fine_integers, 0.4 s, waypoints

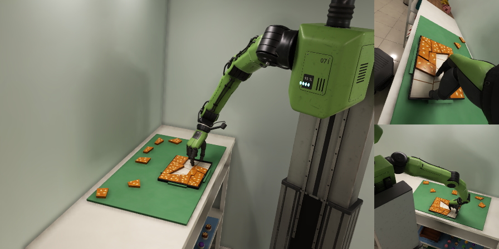R -33 -540 884, -6 2 -100, 99 9 -6, 29, tips 14 16 124, 15 78 126, 6 43 74, -10 40 66. Base. Camera 1067 423 1618, -68 -64 -36, -71 70 7
-3341,-54017,88386,-20799,-22681,398,2923,1436,1629,12395,1500,7782,12561,619,4322,7395,-985,3991,6594,0,0,0

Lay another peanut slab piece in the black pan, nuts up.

-3237,-53927,92226,-20039,-22169,-1361,2899,1441,1663,12397,1512,7693,12560,620,4324,7407,-986,3989,6515,0,0,2
